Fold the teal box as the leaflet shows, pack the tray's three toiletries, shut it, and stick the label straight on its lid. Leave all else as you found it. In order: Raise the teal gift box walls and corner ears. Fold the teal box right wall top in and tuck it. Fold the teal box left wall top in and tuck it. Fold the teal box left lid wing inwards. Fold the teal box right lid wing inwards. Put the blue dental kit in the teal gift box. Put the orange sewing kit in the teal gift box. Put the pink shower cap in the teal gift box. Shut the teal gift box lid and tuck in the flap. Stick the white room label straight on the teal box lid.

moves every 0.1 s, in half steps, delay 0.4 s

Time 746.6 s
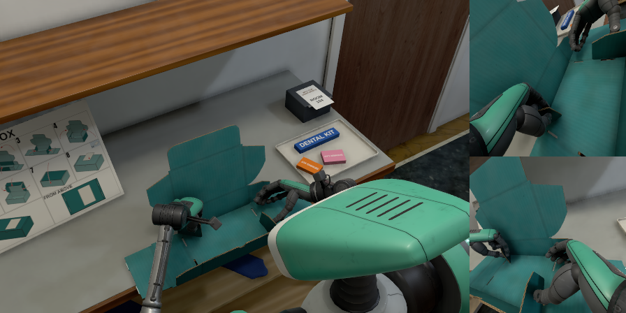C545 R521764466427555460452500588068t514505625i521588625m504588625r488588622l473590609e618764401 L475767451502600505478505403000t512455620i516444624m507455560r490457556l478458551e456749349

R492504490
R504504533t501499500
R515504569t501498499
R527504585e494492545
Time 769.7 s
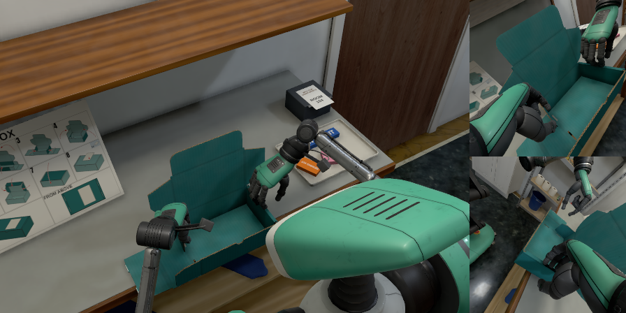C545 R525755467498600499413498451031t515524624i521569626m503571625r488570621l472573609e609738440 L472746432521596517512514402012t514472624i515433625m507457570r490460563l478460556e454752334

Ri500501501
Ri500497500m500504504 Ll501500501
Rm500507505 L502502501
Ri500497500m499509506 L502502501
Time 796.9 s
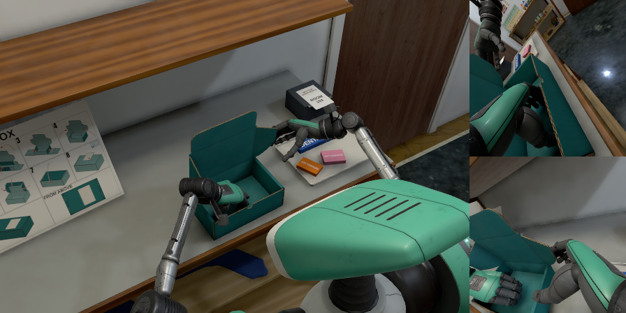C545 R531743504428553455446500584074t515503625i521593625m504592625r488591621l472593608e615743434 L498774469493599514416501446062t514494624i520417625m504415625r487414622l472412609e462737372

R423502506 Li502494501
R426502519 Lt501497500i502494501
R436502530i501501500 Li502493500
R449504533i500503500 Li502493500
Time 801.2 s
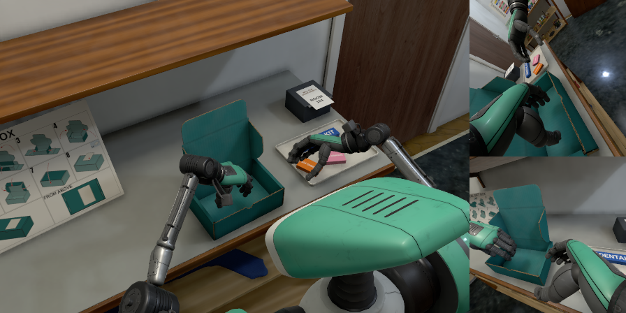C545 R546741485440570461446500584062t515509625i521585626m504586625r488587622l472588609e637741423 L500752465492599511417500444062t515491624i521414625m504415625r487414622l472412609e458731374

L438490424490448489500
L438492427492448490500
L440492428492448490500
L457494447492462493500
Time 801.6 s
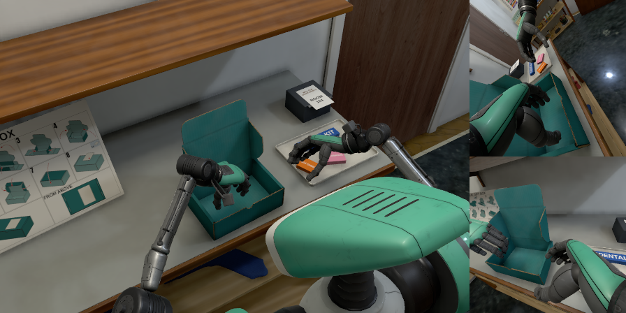C545 R546741484441571461446500584062t515509625i521585626m504586625r488587622l472588609e638741422 L497746458493599509425501434062t515491624i521414625m504415625r487414622l472412609e453731369

L480498475
L498500496498496499500
hold
hold
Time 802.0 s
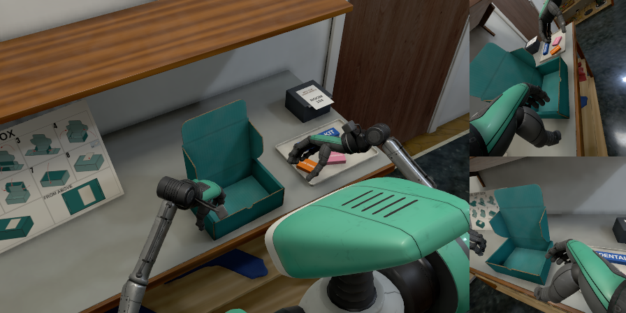C545 R546741484441571461446500584062t515509625i521585626m504586625r488587622l472588609e638741422 L484744443499600502455501411062t515491624i521414625m504415625r487414622l472412609e444735352

hold
hold
R501498498
R500498496 L502498497
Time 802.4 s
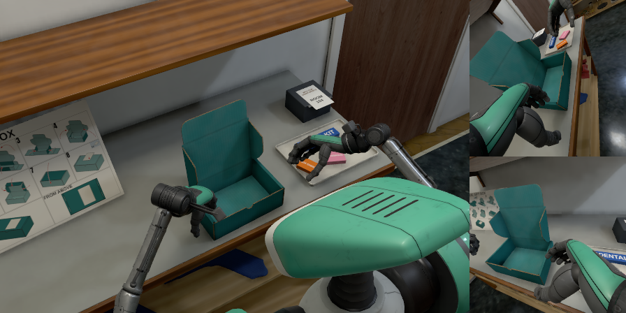C545 R546741484441571461446500584062t515509625i521585626m504586625r488587622l472588609e638741422 L482744440500600500462500407062t515491624i521414625m504415625r487414622l472412609e443735349

R501496494 L501496494
hold
hold
hold
hold
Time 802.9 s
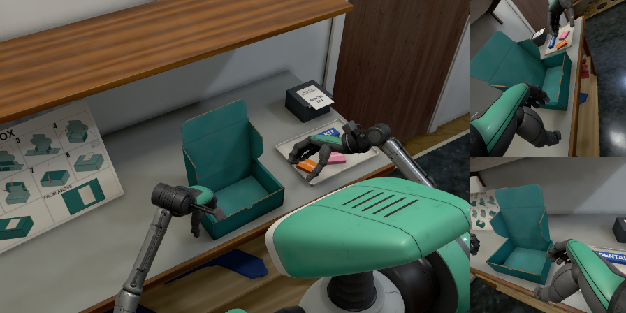C545 R546740483441571461446500584062t515509625i521585626m504586625r488587622l472588609e638741422 L482744439500600500462500408062t515491624i521414625m504415625r487414622l472412609e443735349

B501493500
B502481500
B504467500
B505455500
B506446500
L505500503 B507443501
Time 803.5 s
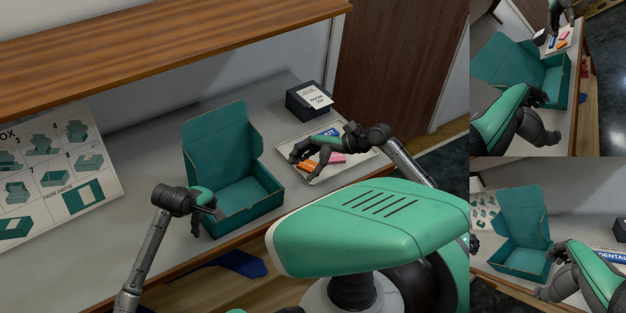C545 R546740483441571462446500584062t515509625i521585626m504586625r488587622l472588609e639741422 L482744439500600500462501408062t515491624i521414625m504415625r487414622l472412609e443735349

R500500500 B507445501
B506451501
B504460500
B503473500
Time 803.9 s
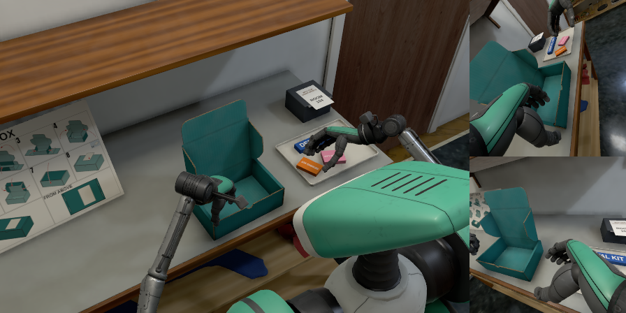C545 R560740494441571462446500584062t515509625i521585626m504586625r488587622l472588609e653741433 L496744449500600500462500408062t515491624i521414625m504415625r487414622l472412609e457735359

B501488500
hold
hold
hold
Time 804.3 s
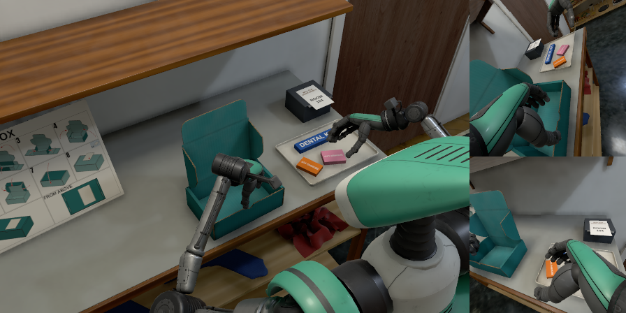C545 R577740507441570461446500584062t515509625i521585626m504586625r488587622l472588609e669741446 L514744462500600500462500407062t515491624i521414625m504415625r487414622l472412609e474735372

hold
hold
hold
hold
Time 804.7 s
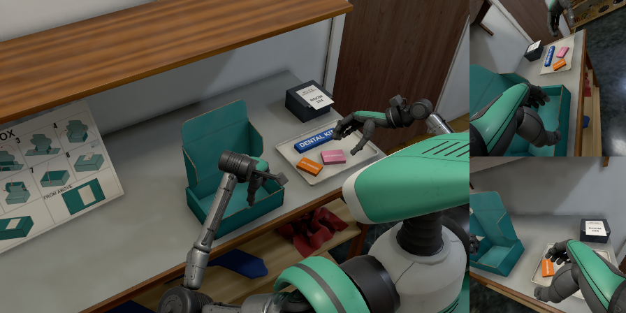C545 R578740508441571461446500584062t515509625i521585626m504586625r488587622l472588609e671741447 L515744463500600500462500407062t515491624i521414625m504415625r487414622l472412609e476735374

hold
hold
hold
R485504542512502479500t500504500i500496500m500495500r500495500l500494500 L460500477499484490500t500498500i500502500r500503500l500503500
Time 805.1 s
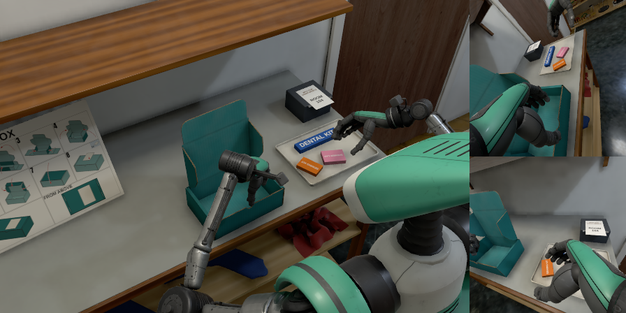C545 R579740508441571461446500584062t515509625i521585626m504586625r488587622l472588609e671741447 L516744464500600500462500407062t515491624i521414625m504415625r487414622l472412609e476735374

R469508581526502460500 L417500451497468477500t500492500i500505500m500502500
R460506604532504449500i500496500m500495500r500495500 L392500439496460472500t500497500i500502500m500501500
R458510603532504449500m500499500 L394500440496460472500t500492500i500505500m500503500
R461514602532506449500t500511499i500494500m500497500 L397500442497458473500t500503500i500499500m500501500
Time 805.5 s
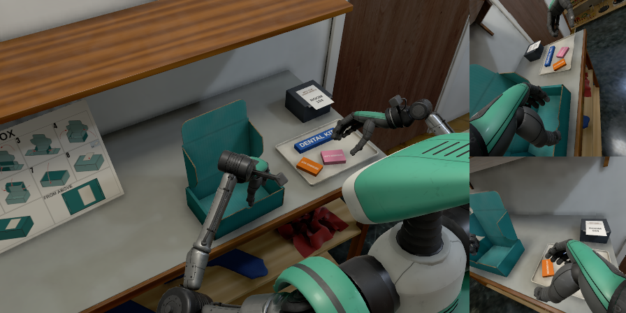C545 R579740508441571461446500584062t515509625i521585626m504586625r488587622l472588609e671741447 L516744464500600500462500407062t515491624i521414625m504415625r487414622l472412609e476735374

R463526599533506452500t500501500i500499500m500499500 L401500447497458473500
R466546589531504455500t500509499i500495500m500497500 L411502462498454471500
R470560575525502461500t500496500i500502500m500501500 L424504483499452469500
R481544544517502475500 L443506511504450470500
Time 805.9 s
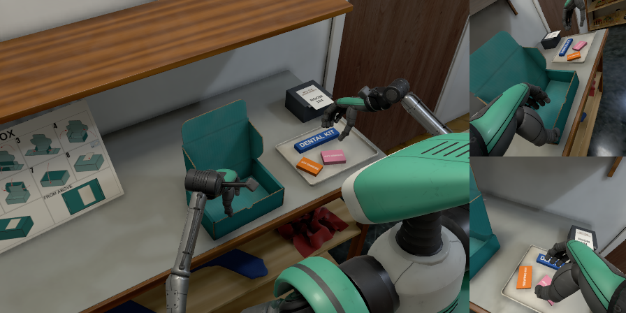C545 R573743527466591477447501585053t515512625i521581626m504580625r488581622l472582609e659732463 L497744453517598500487502401054t515486624i521418625m504416625r487416622l473415609e472734355

R493518517 L458506531506448471500
L470508540505446473500
L473508538505450475500
L483504525505468484500
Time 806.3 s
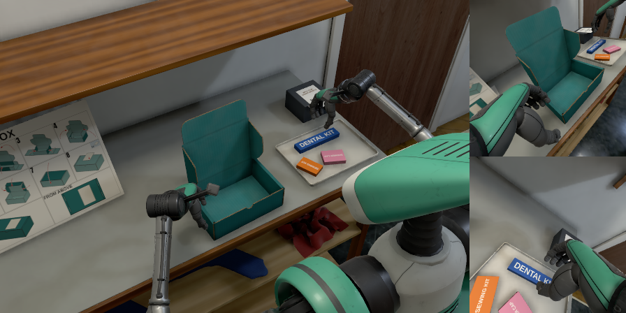C545 R567752546496600496450501586044t515519624i521577626m504578625r488581622l472582609e641727472 L480744445537593508520501402057t515489624i521417625m504417625r487416622l473415609e471732340

hold
R500500500
hold
hold
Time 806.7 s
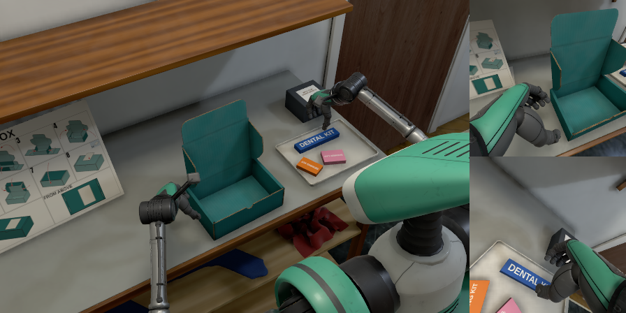C545 R566754549500600500450500587051t515514624i521580626m504580625r488581622l472582609e638727472 L473745453548583527554496416057t515489624i521417625m504417625r487416622l473415609e473736341

hold
R501536498
R502570497500498500500
R503576495
R501554498
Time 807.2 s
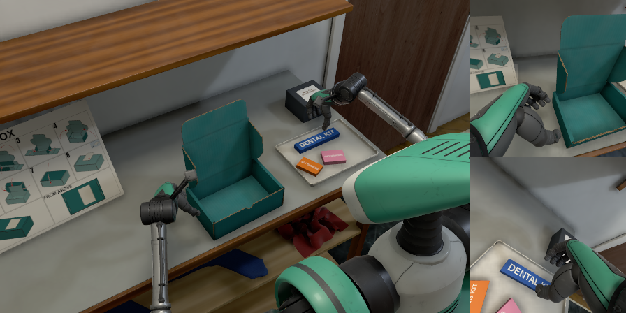C545 R566754549500600500450500587051t515514624i521580626m504580625r488581622l472582609e639727472 L472745455548582531559496419057t515489624i521417625m504417625r487416622l473415609e474736342

R500544500
R500540500
R501526498
hold
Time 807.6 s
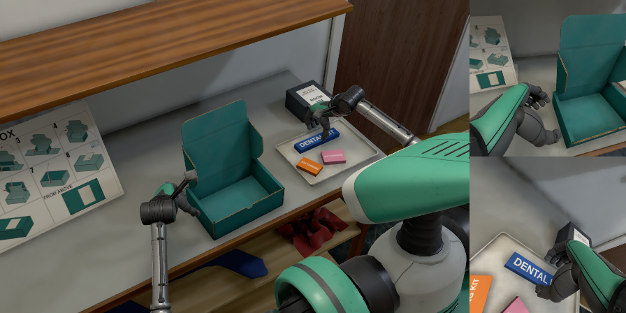C545 R567766548500600500449500586051t515514624i521580626m504580625r488581622l472582609e639731470 L472745455548582531559496419057t515489624i521417625m504417625r487416622l473415609e473736341

hold
Rt500503500i500497500m500497500r500497500l500497500
R500500500t500505500i500495500m500495500r500495500l500494500
Rt500505500i500495500r500495500
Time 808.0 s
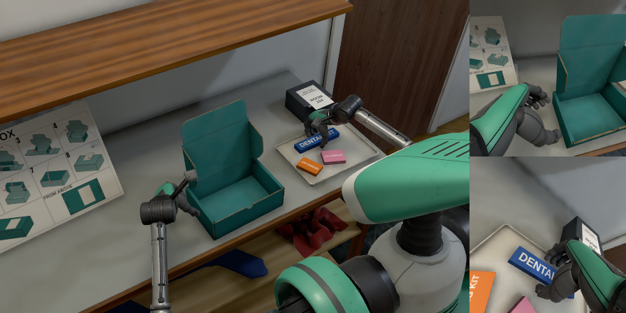C545 R567773548500600500450500586051t515514624i521580626m504580625r488581622l472582609e639734468 L472745455548582531559496419057t515489624i521417625m504417625r487416622l473415609e473736341

Rt500504500i500494500m500495500r500495500l500494500
Rt500504500i500494500m500495500r500495500l500495500
Rt500504500i500494500m500495500r500495500l500495500
Rt500504500i500494500m500495500r500495500l500495500
Rt500504500i500494500m500495500r500495500l500495500
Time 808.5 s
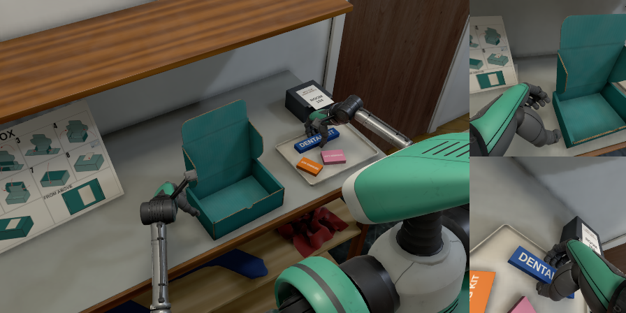C545 R567773548500600500450500586041t515519624i521575626m504575625r488576622l472577609e639734468 L472745455548582531559496419057t515489624i521417625m504417625r487416622l473415609e473736341

Rt500499500i500499500m500495500r500495500l500495500
Rt500502499i500497499m499500500r500493500l500495500
Rt500508499i500496499m500501500r500495500l500496500
Rt500514497i500494498m500500499r500499500
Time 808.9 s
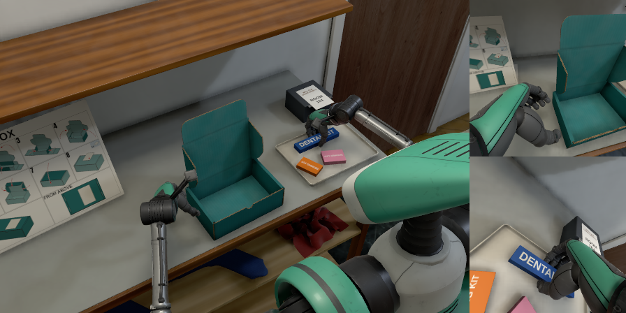C545 R567773548500600500450500586032t515522625i521568626m504569625r488569622l472570609e639734468 L472745455548582531559496419057t515489624i521417625m504417625r487416622l473415609e473736341

Rt500515497i499493498m500498499r500498499
Ri499492498m500497499l500499500
hold
Rr500498499
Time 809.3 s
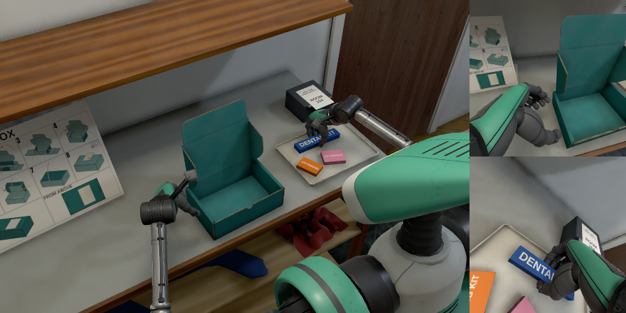C545 R567773548500600500450500586031t516521625i521567626m504568625r488565622l472565609e639734468 L472745455548582531559496419057t515489624i521417625m504417625r487416622l473415609e474736342

hold
R500494500
R499466497
R499432495
R492406482503500502500
R488400465503498502500
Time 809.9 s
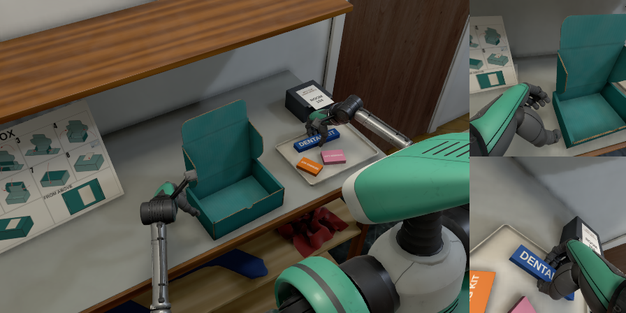C545 R567773548500600500450500586029t516523624i521567626m504567625r487566622l472563609e639734468 L472745455548582531559496419057t515489624i521417625m504417625r487416622l473415609e473736341

R479402448505498503500
R474414434507498504500
R466444415509500505500e518500497
R461474401508498507500
